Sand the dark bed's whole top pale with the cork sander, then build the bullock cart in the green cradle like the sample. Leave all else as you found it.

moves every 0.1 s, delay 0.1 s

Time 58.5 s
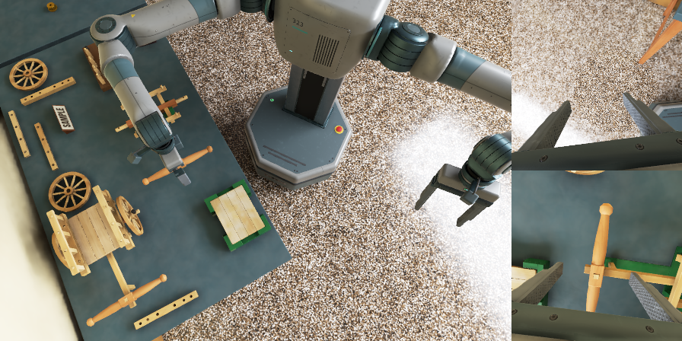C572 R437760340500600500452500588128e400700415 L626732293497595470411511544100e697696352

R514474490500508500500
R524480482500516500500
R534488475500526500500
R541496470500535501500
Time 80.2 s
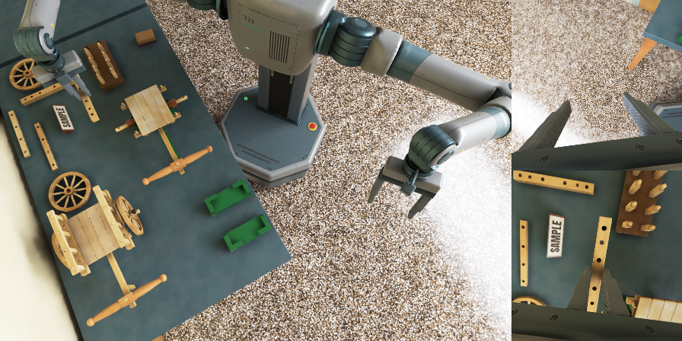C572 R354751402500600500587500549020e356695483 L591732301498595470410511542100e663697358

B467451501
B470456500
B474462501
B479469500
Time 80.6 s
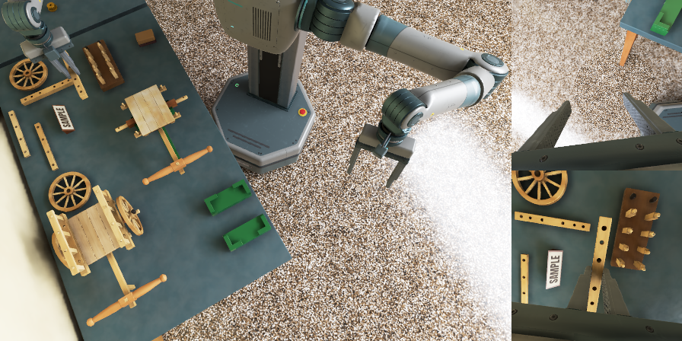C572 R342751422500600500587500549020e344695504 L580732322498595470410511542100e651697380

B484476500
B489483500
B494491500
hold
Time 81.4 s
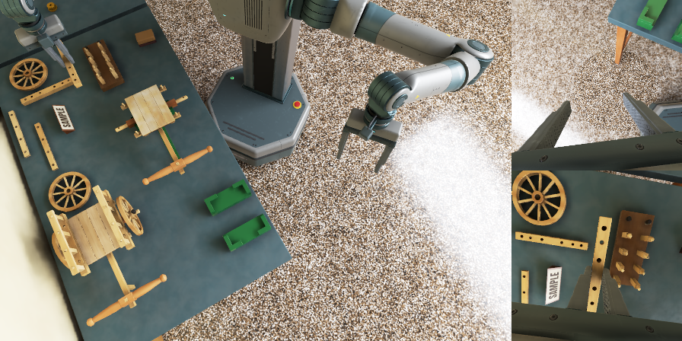C572 R337751431500600500587500549020e337695516 L574732331498595470410511542100e644697391

hold
hold
R500505502
R500513503
R500527504
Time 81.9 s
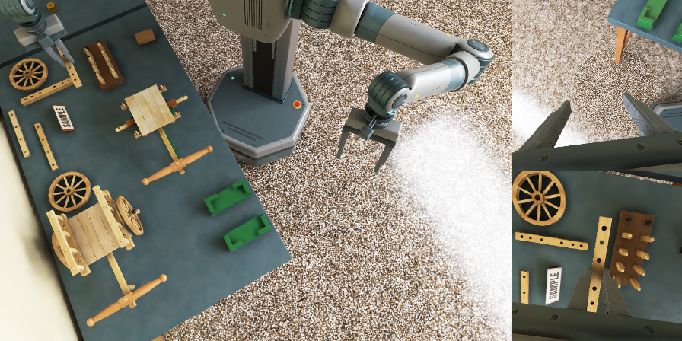C572 R337751432500600500587500549020e337695516 L574732331498595470410511542100e644697391

R499541506
R499555507500501500500
R498563509
R499560508
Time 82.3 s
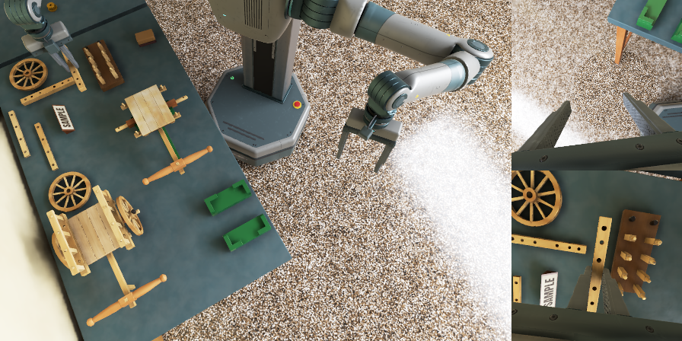C572 R336762433500600500587500549020e337698517 L574732331498595470410511542100e644697392

R499550506
R500536504
R500523502
R500513501
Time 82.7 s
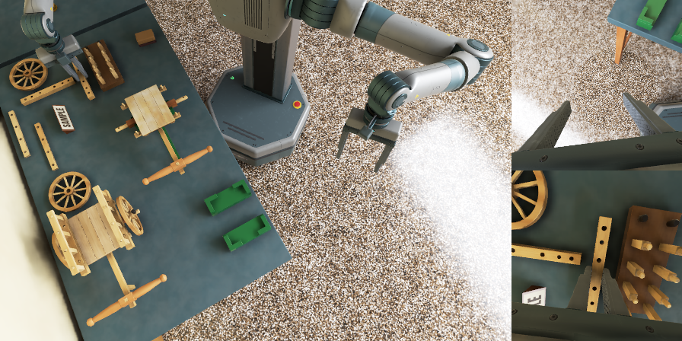C572 R336778435500600500588500548020e337701518 L574732331498595470410511542100e644697392

hold
hold
hold
hold
hold
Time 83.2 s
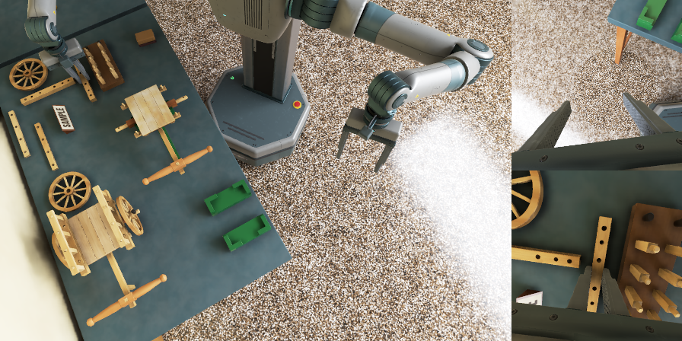C572 R336781435500600500588500548020e337702518 L574732331498595470410511542100e644697392

R501500501500500500516
hold
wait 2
R500497501
R500493501
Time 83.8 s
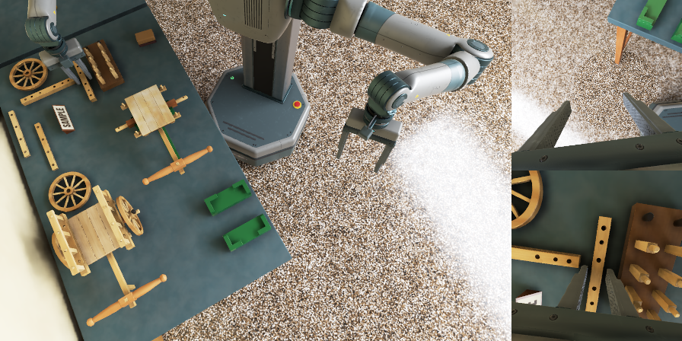C572 R336782435500600500588500548036e337702518 L574732331498595470410511542100e644697392

R500485501
R501476501
R505464501
R510452502
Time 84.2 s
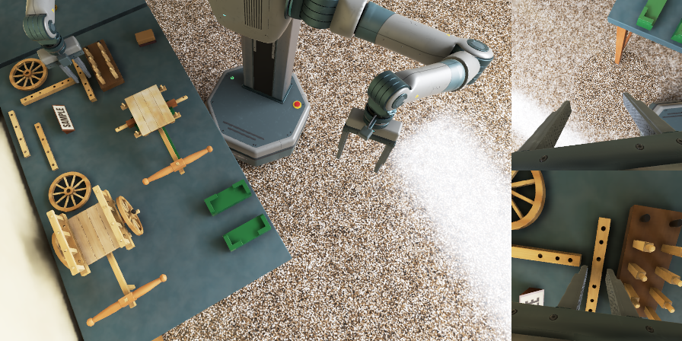C572 R336778435500600500588500548036e337701519 L574732331498595470410511542100e644697392

R519446505
R528446508
R535458510
R537477510
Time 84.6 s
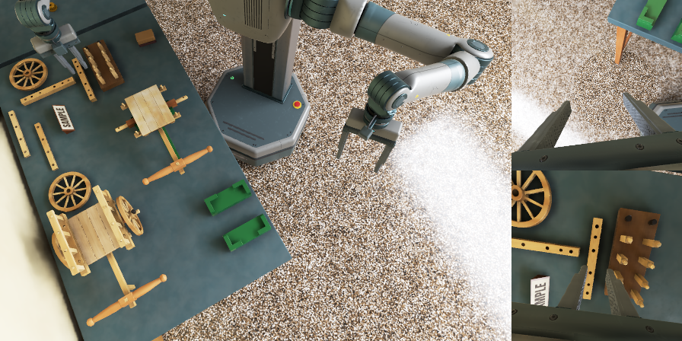C572 R340763435500600500588500548036e338699520 L574732331498595470410511542100e644697391

R532494509
R523507506
R513510504
hold
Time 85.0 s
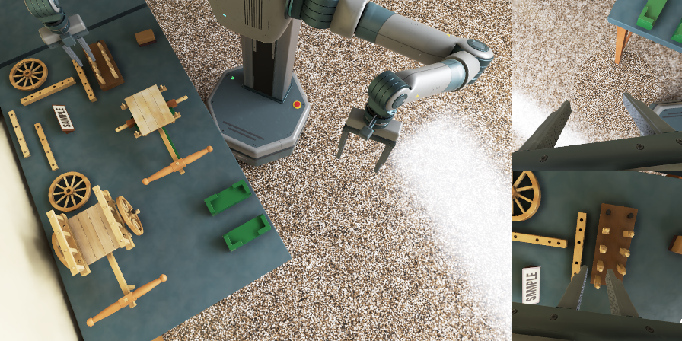C572 R350758438499600500588501548036e338698521 L574732331498595470410511542100e644697391

hold
hold
hold
R501507501500500500490
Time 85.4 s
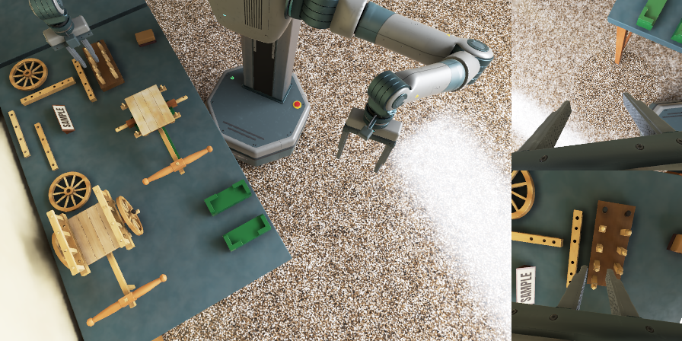C572 R352760438500600500588500548036e338698522 L574732331498595470410511542100e644697391

R501514501
R501527501e500501502 Le500500500
R500536501
R500536501
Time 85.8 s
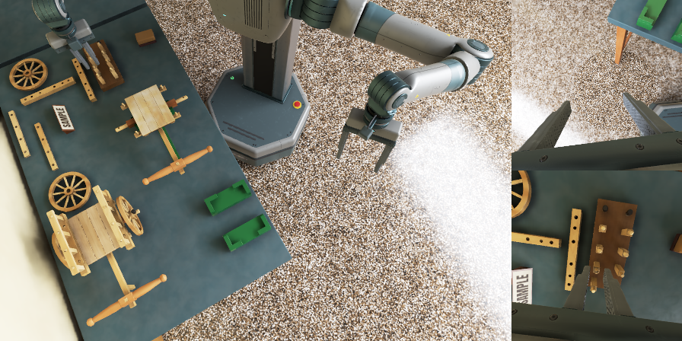C572 R352765438500600500588500548026e338699522 L574732331498595470410511542100e644697392

R500529501
R501518501499500500500
hold
R501504501
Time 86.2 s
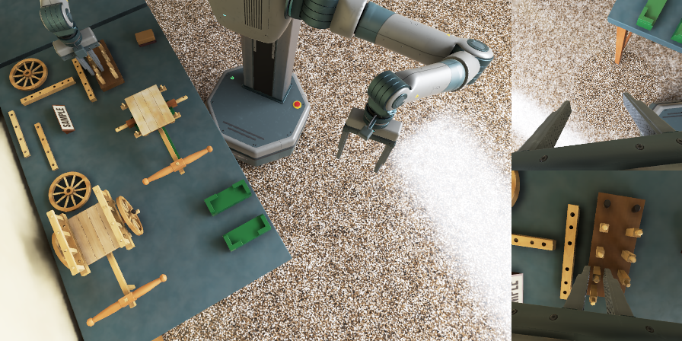C572 R352773438500600500588500548026e338700521 L574732331498595470410511542100e644697392

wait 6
R500500500
hold
hold
R501500500500500500474
hold
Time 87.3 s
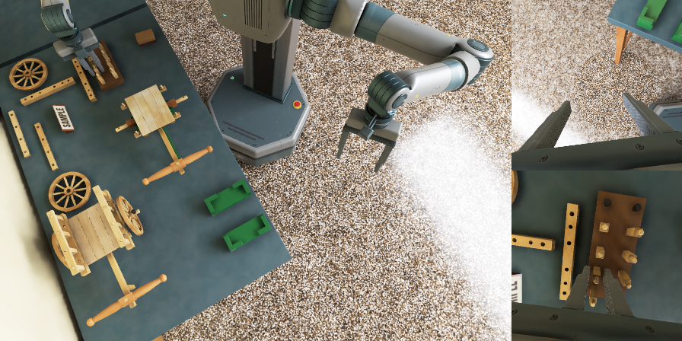C572 R352774438500600500588500548026e338700522 L574732331498595470410511542100e644697392

hold
hold
R500497501
R500491501
R500481500
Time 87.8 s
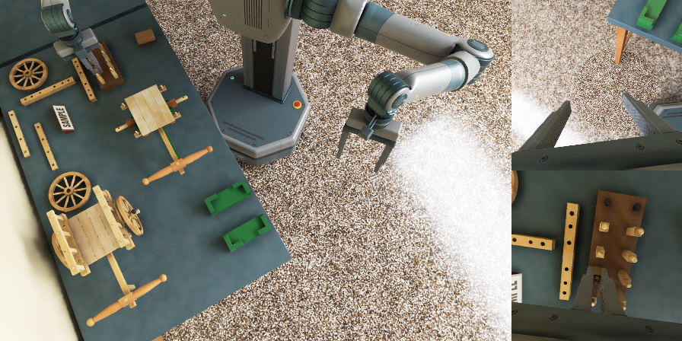C572 R352774438500600500588500548012e338700521 L574732331498595470410511542100e644697392

R500470499
R498461492
R496454483
R493462471
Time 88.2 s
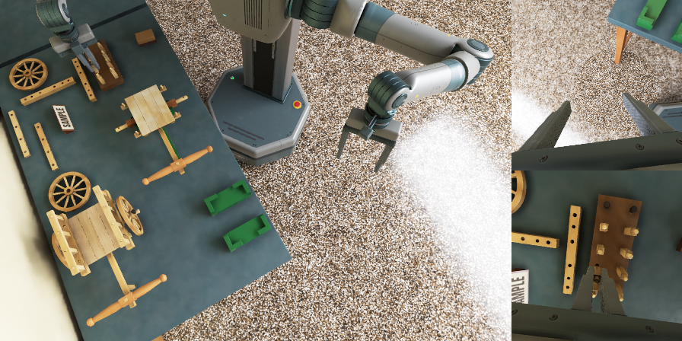C572 R352767437500600500588500548012e338699521 L574732331498595470410511542100e644697392

R490481459
R488505454e493496455
R488526455e495499456
R490533463e496503465
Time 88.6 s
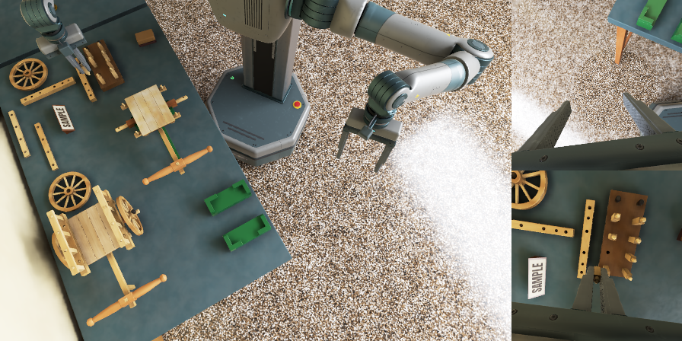C572 R349758427500600500588500548012e336697510 L574732331498595470410511542100e644697392

R493530474
R496522484
hold
hold
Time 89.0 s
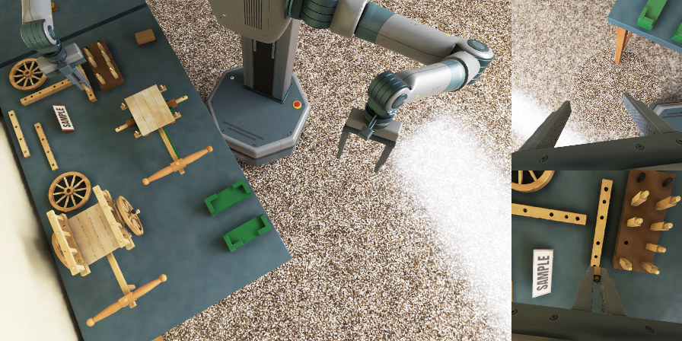C572 R346767417500600500588500548012e335698501 L574732331498595470410511542100e644697392

hold
hold
hold
R500504500
R501509500
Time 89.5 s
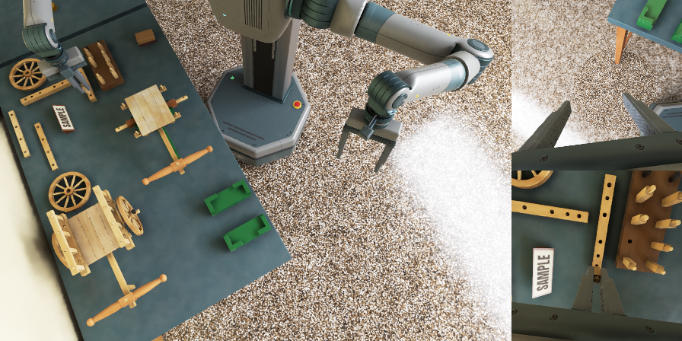C572 R346769416500600500588500548012e335698500 L574732331498595470410511542100e644697392

R501512500
R501513500
R500513500
R500513500
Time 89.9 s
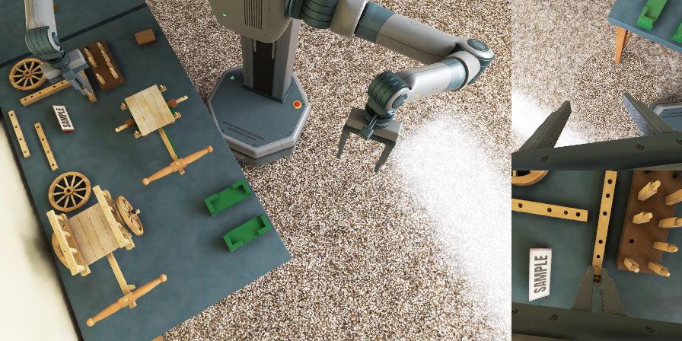C572 R346772416500600500588500548012e335699500 L574732331498595470410511542100e644697392

R500515500
R500514501
R500512501
R500509501
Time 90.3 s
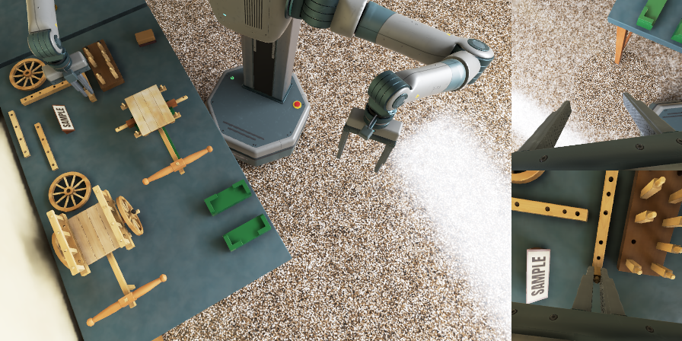C572 R346775416500600500588500548012e335700499 L574732331498595470410511542100e644696392

R500504501
R500501501
hold
hold
hold
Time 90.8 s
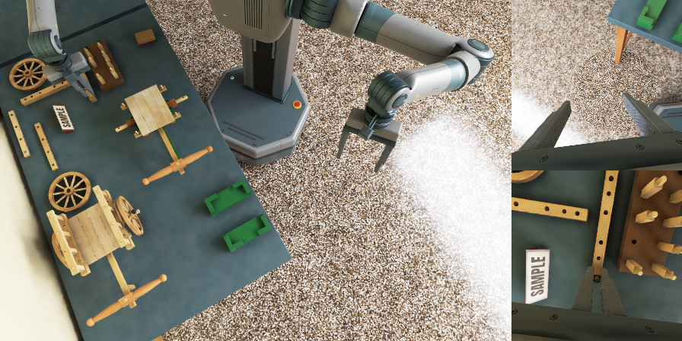C572 R346775416500600500588500548012e335700499 L574732331498595470410511542100e644697392

R500500501
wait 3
R500500501500500500514
hold
hold
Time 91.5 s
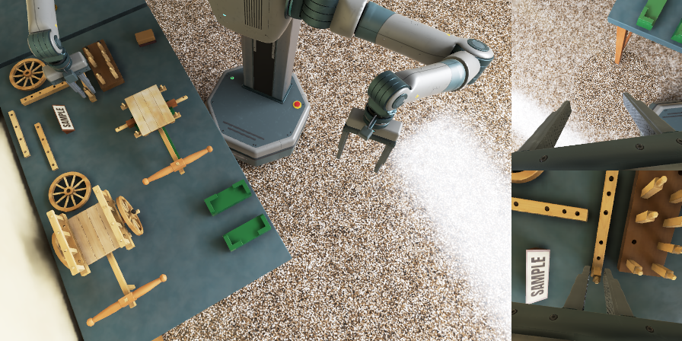C572 R346775416500600500588500548026e335700500 L574732331498595470410511542100e644697392

R501495500
R501489500
R501479500
R501472502
R500468507
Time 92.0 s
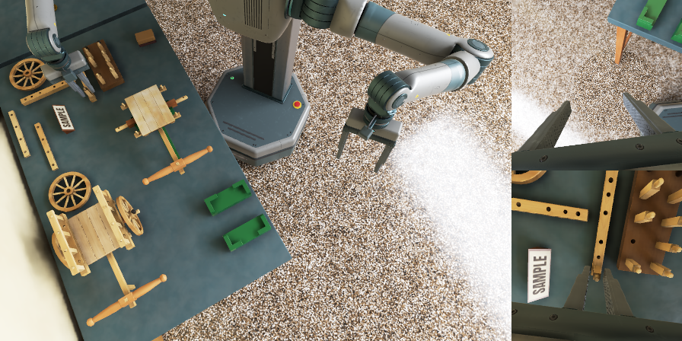C572 R346773416500600500588500548026e335699499 L574732331498595470410511542100e644697392

R500467514
R501469532
R501471550
R502481566
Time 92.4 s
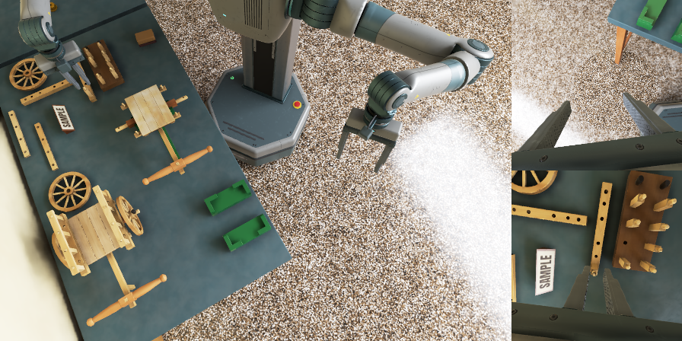C572 R346763419500600500588500548026e335697503 L574732331498595470410511542100e644697392

R502493573
R502508566
R501519553
R501530534
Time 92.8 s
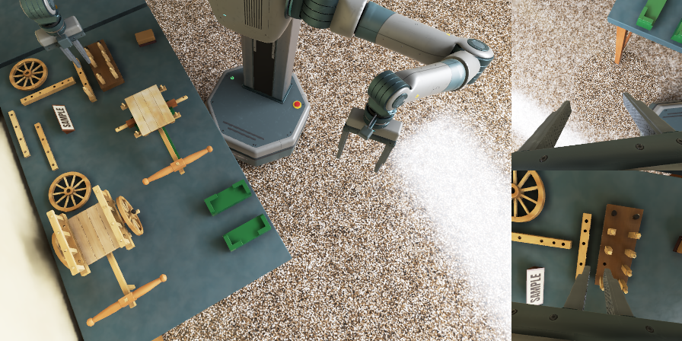C572 R347759439500600500588500548026e338698523 L574732331498595470410511542100e644697392

R501538519
R501538509
R500532504
R500520502
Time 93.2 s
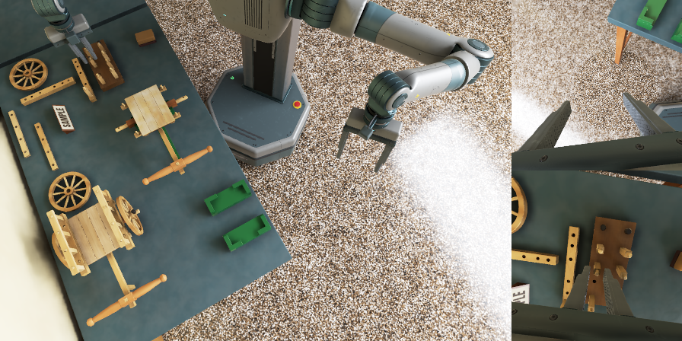C572 R347769447500600500588500548026e341700532 L574732331498595470410511542100e644697392

hold
hold
hold
hold
